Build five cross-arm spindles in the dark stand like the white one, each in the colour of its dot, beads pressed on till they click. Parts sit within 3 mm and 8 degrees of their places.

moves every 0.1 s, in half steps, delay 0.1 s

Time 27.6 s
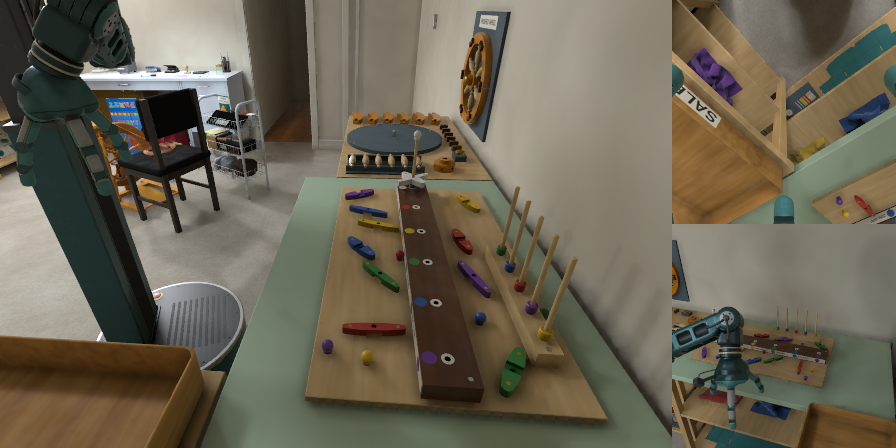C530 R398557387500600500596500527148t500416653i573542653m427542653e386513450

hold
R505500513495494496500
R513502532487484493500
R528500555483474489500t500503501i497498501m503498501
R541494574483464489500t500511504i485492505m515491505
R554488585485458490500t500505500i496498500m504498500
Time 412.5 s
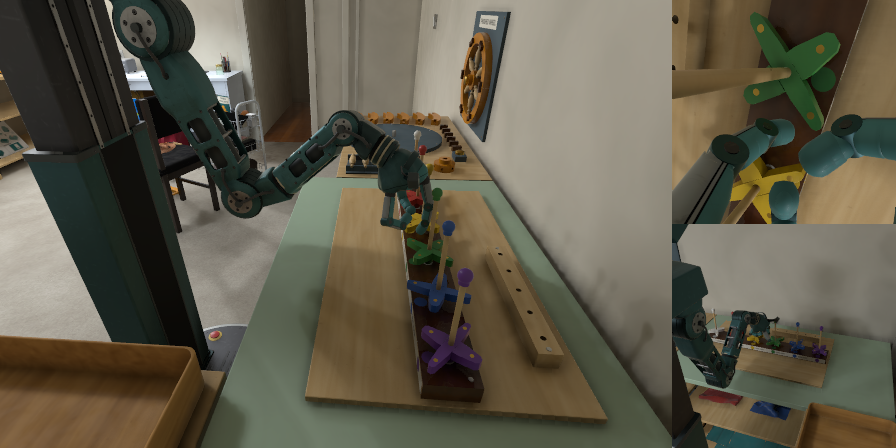C530 R541596405536591481415540534010t500500653i517510613m483510613e450587428

R500512502
R500524502
R500526500
R498520498
R488510492500502498500
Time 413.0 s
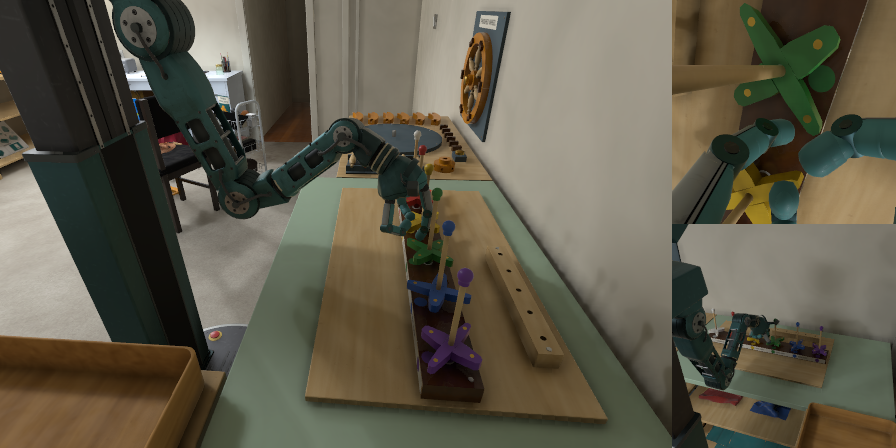C530 R541600405536591481415540534010t500500653i517510613m483510613e449588429

R477504486502504500500
R472500481500506500500
R473500477500508498500
R474502473494508489500
R480502472488508480500
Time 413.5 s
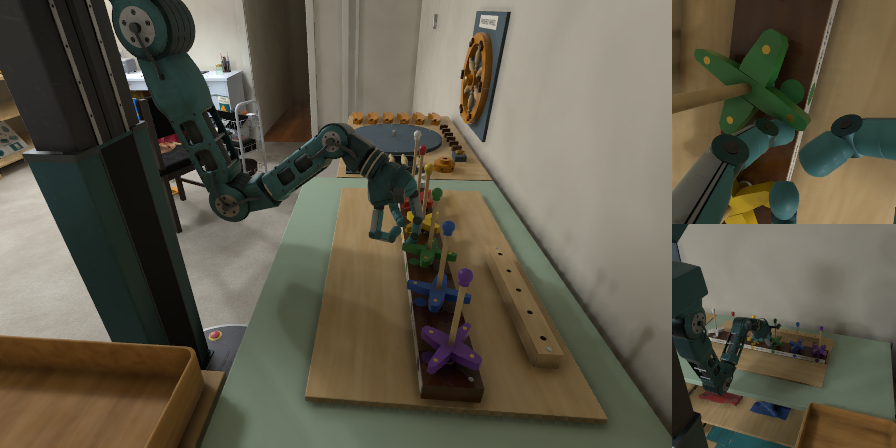C530 R535601401536591479418542538010t500500653i517510613m483510613e444589428

R486500470489508484500
R493500467494508493500
R501500467500508498500
R506502472500506500500
R505500483
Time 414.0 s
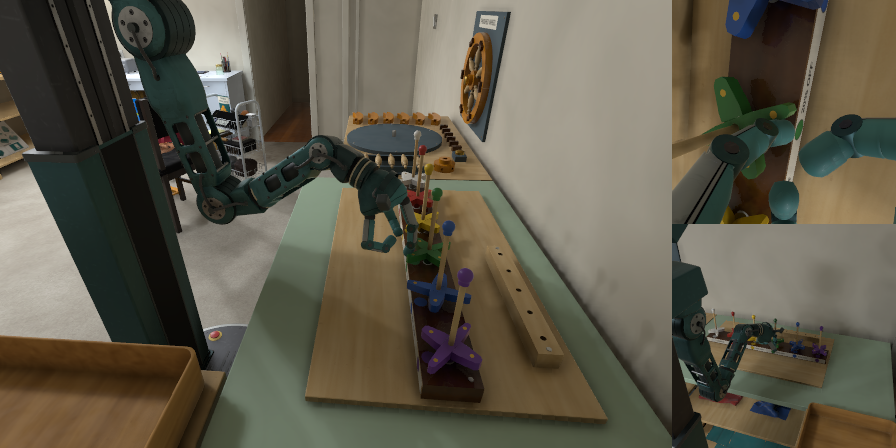C530 R533601393543586471425551541010t500500653i517510613m483510613e437591428

hold
R498496502
R499490506
R499478506
R500466500500502500500
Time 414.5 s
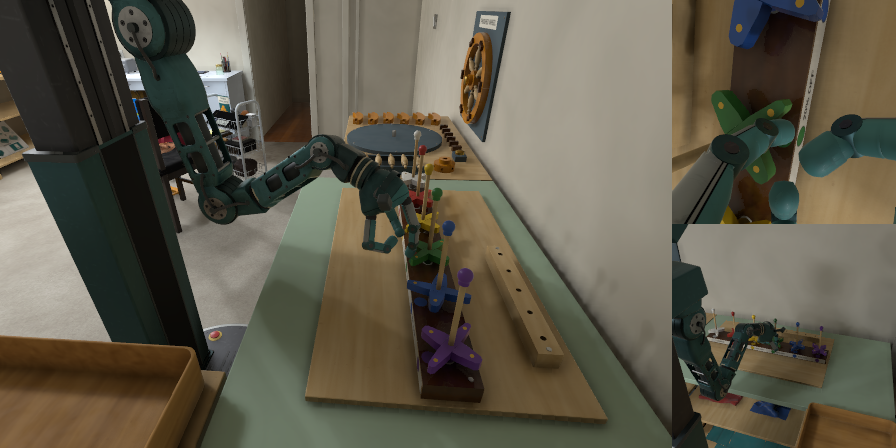C530 R533600392542586471425551541010t500500653i517510613m483510613e438591428

R501474477503506504500
R504490452506510509500
R505500436508512511500
R506500431509514512500
R504500440506512511500
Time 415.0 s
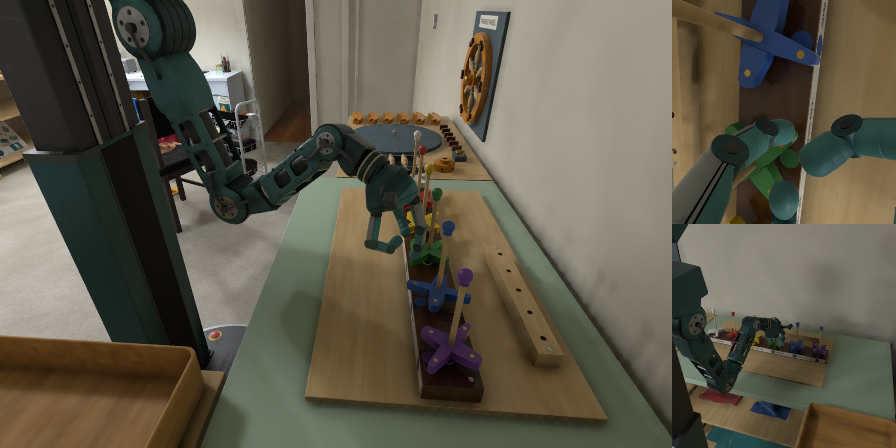C530 R534596382535589472425545549010t500500653i517510613m483510613e446588424

R503500456506508507500
R501500475
R500498492500502500500
hold
R500500502
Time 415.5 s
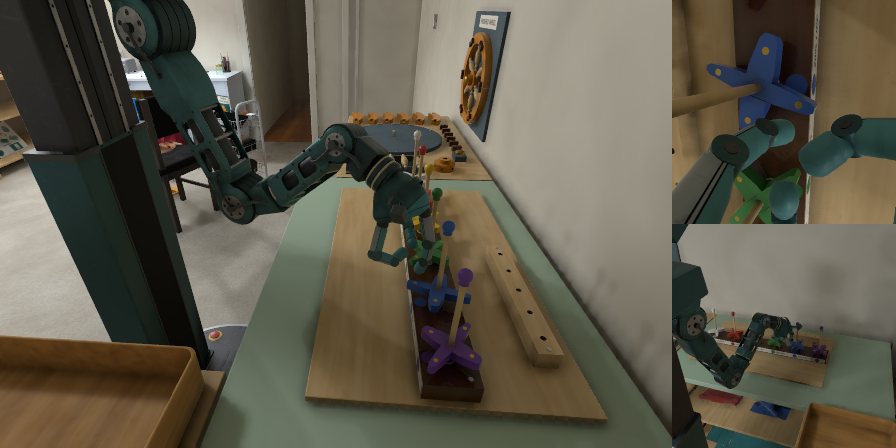C530 R534596374530591473426540554010t500500653i517510613m483510613e452586419

R500502500
R498512500
R498524500
R498526502
R498522500500502498500
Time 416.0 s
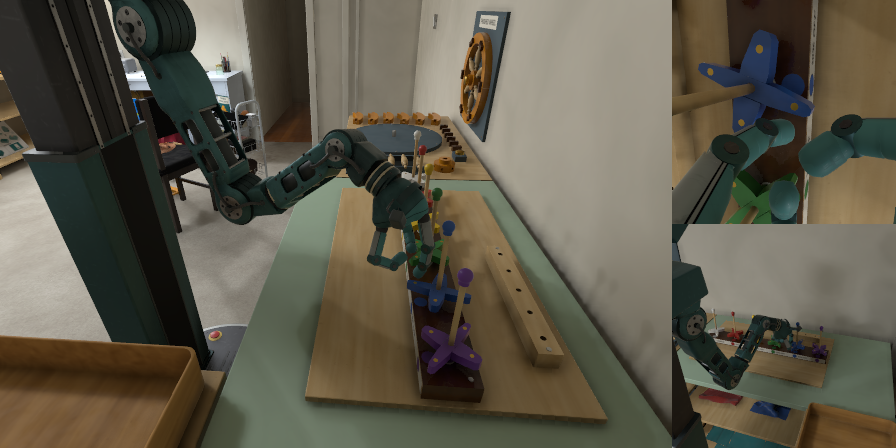C530 R534599374530591473426540554010t500500653i517510613m483510613e450586420

R492512491492504491500
R484506481487506486500
R480502473487506486500
R484500471492508491500
R492498469497508496500
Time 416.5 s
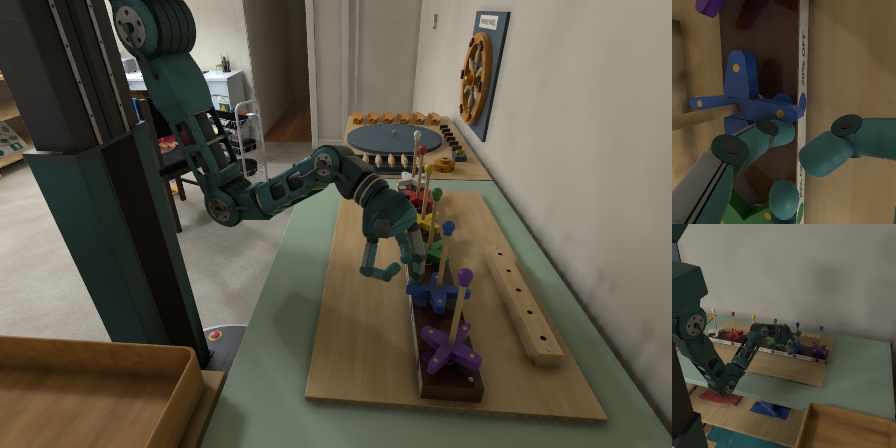C530 R531601370536586465432550554010t500500653i517510613m483510613e444589422

R497500468498506498500
R502500469498506500500
R503500475500504500500
hold
hold
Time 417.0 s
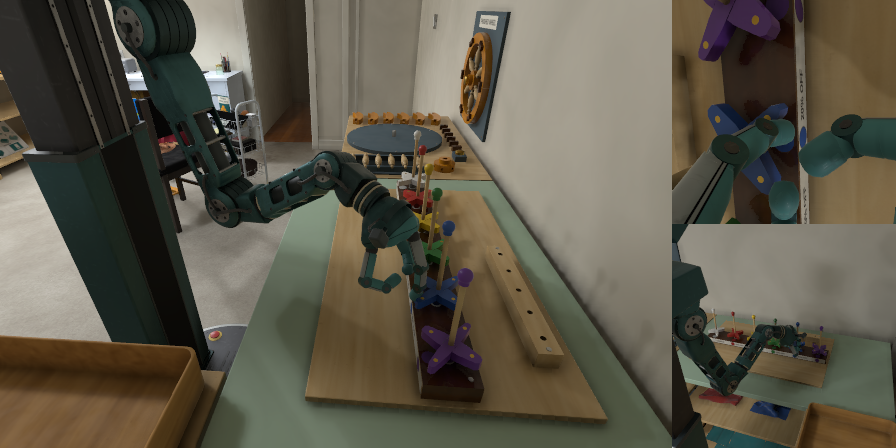C530 R531601363535586462436551557010t500500653i517510613m483510613e445588420

R498498502
R499492504
R499478506
R496464503500502500500
R477474488504506501500
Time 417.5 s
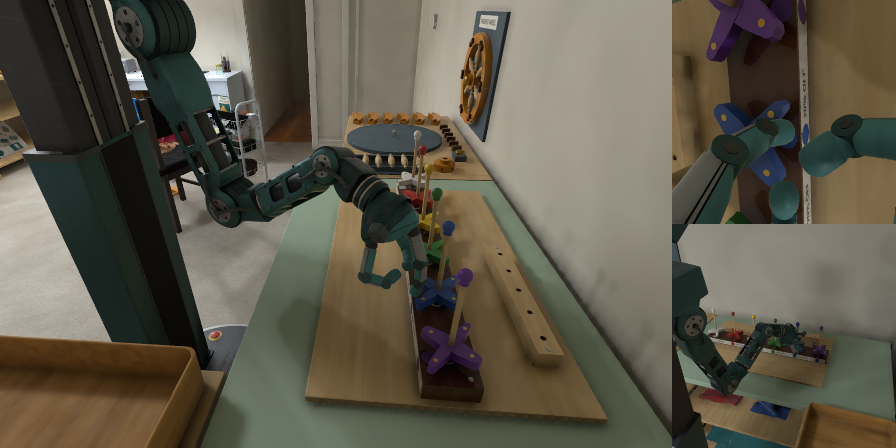C530 R530598363535586462436552557010t500500653i517510613m483510613e445588420

R456490474509510504500
R442498457515512505500
R444500446522514506500
R472500434528512506500
R506500429530508508500
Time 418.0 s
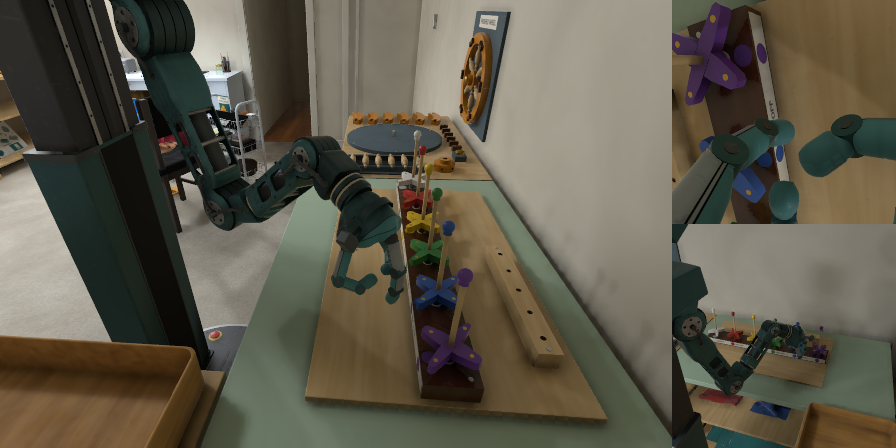C530 R519596354529591470440541569010t500500653i517510613m483510613e445587416

R533498434524502505500
R547500443517500505500
R546500458513498501500
R537498472508498500500
R520498486
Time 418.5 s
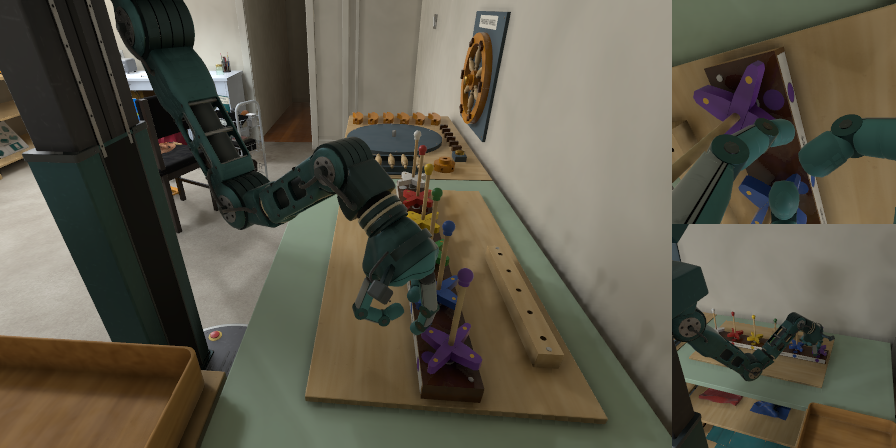C530 R528596340525596488439525576010t500500653i517510613m483510613e458577399

hold
hold
hold
R500512500
R500524498
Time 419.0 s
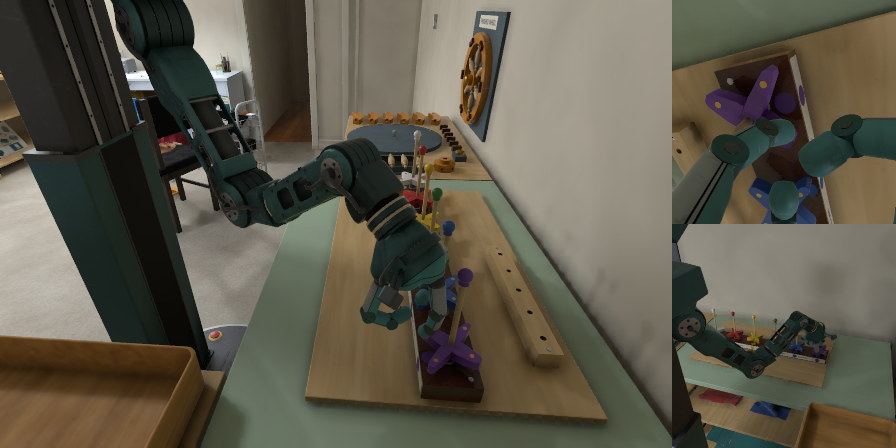C530 R529596339525596488439525575010t500500653i517510613m483510613e460575397

R500528498
R500520500
R502512510
R503504516500498500500
R505500513
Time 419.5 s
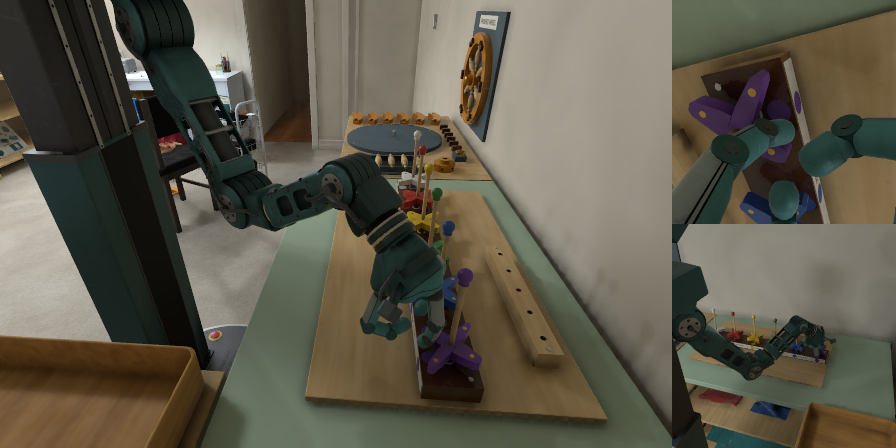C530 R530601340525596488439525575010t500500653i517510613m483510613e459576399

R503498505
R500496498
R499490494
R499476494
R500466498
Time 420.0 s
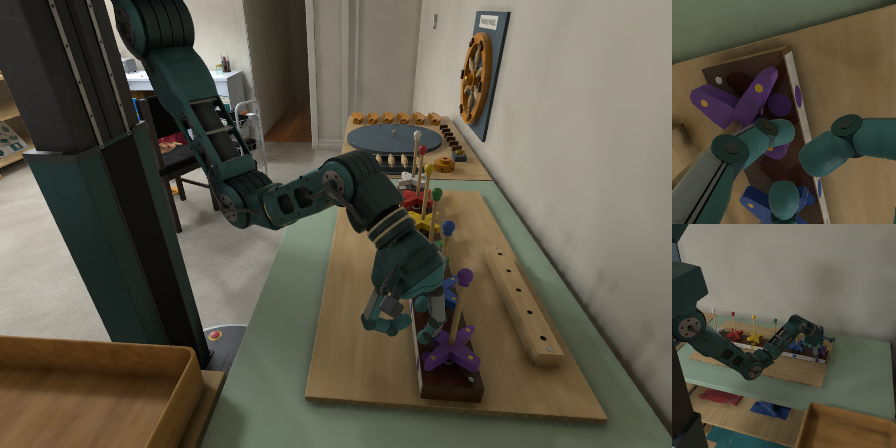C530 R530600340525596488439525575010t500500653i517510613m483510613e459576399

R498474500
hold
hold
hold
R494482499
R484466501500504500500
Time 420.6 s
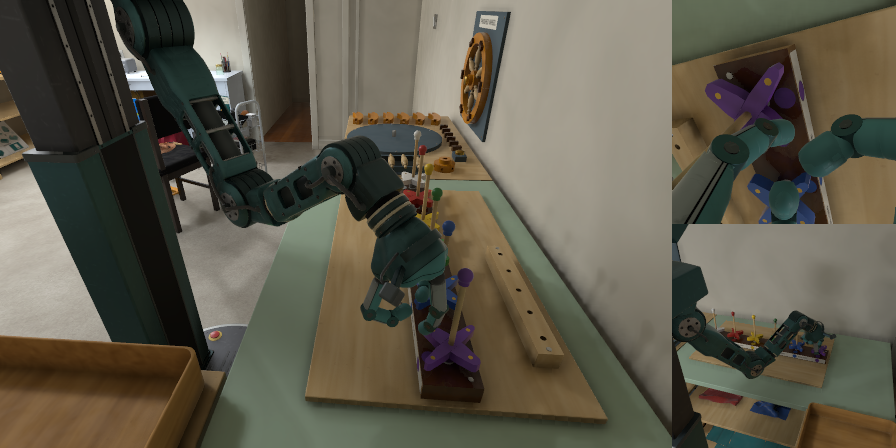C530 R530596340525596488439525575010t500500653i517510613m483510613e460575398

R460462504501514504500
R436468507501524506500
R426472507504528507500
R428474507504528507500
R436476505504526507500
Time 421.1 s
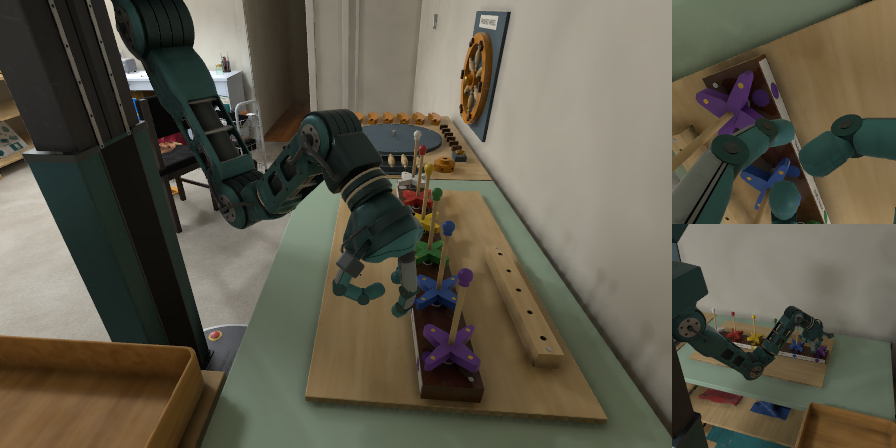C530 R518587341520597486449523583010t500500653i517510613m483510613e458576398

R448482505501520506500
R468490503501512504500
hold
hold
R502500500
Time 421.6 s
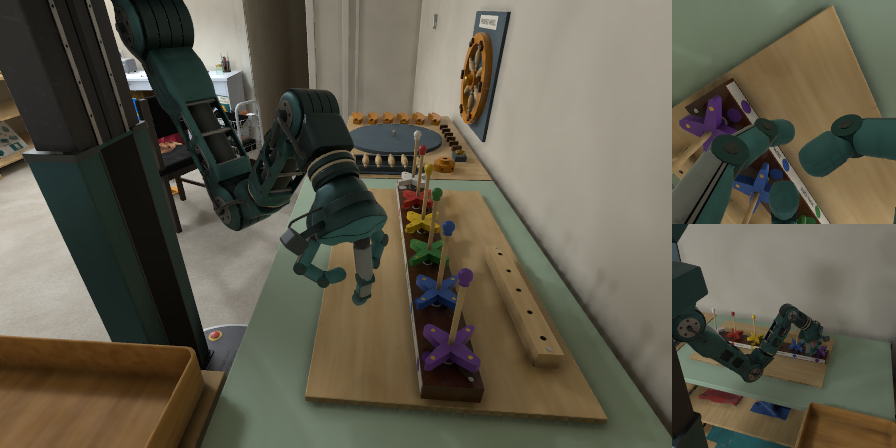C530 R507584342515598485461520590010t500500653i517510613m483510613e457577398

hold
hold
Rt500496502i501500504m499500504
Rt500475507i508505521m492505521
Rt500451508i529517538m471517538
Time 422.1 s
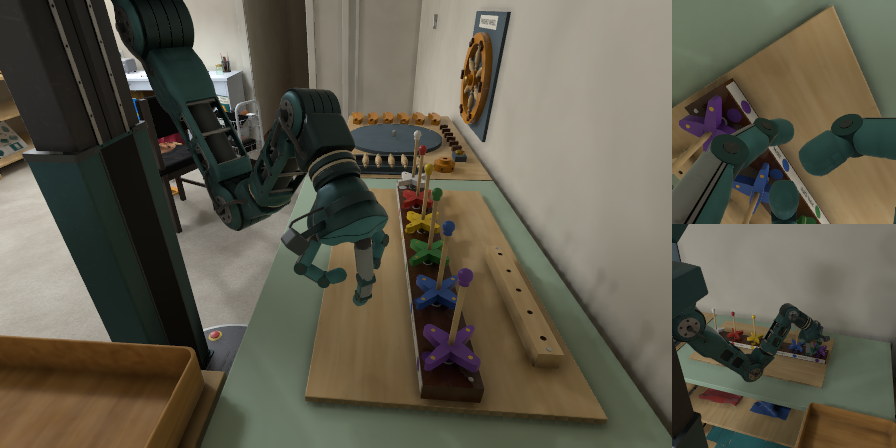C530 R507584342514598485461520590012t500498654i518510615m482510615e457577398

Rt500432501i544525535m456526535
Rt500441494i547527519m453527519
Rt500461492
Ri515509498m485509498
Ri505503499m495503499
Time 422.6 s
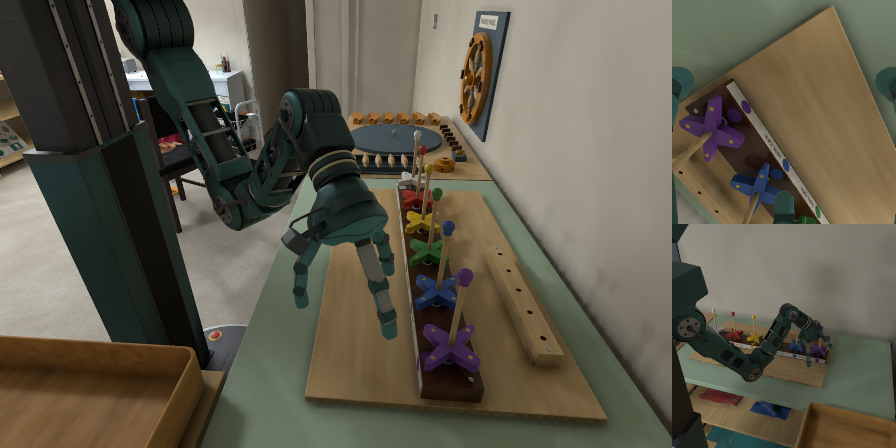C530 R507584342514598485461520590145t500419654i570540653m430540653e457577398

hold
Rt500500499
hold
hold
hold
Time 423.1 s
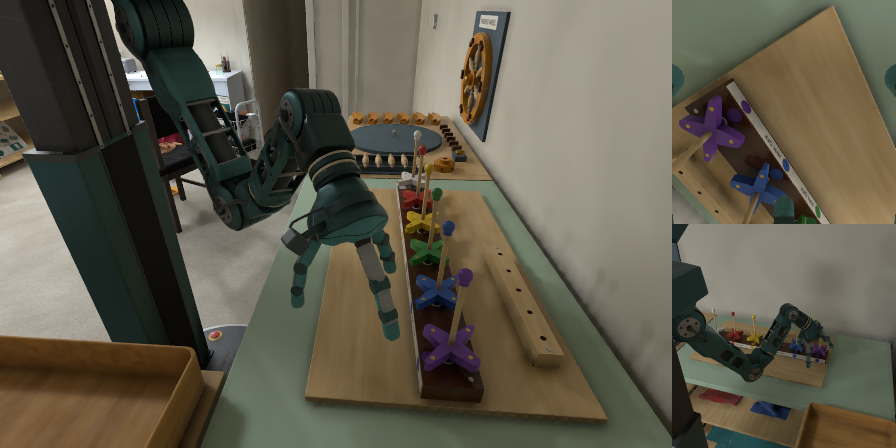C530 R507584342514598485461520590148t500416653i573542653m427542652e457577398

hold
hold
hold
hold
hold
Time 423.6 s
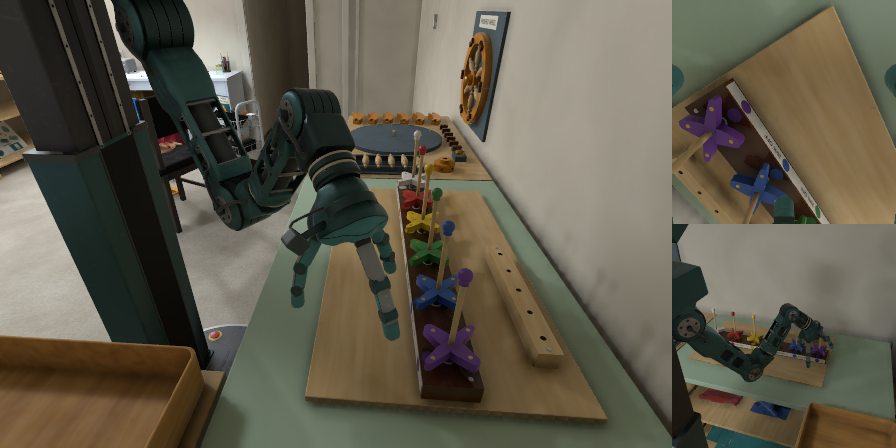C530 R507584342514598485461520590148t500416652i573542653m427542652e457577398

done
